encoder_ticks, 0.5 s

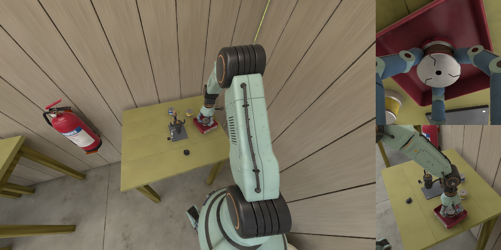R joints 27 39 97 6 37 -152, 454 -238 37, 0 0 -100, -52 85 0, 42, tips 0 -29 145, 25 15 145, -26 15 145. Torso joints 280. Base. Camera 36 170 704, 53 -33 -78, -53 -85 0
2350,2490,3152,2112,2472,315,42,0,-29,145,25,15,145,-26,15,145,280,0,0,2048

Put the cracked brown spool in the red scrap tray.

2350,2483,3152,2111,2480,316,47,0,-33,145,28,17,146,-29,16,146,280,0,0,2048
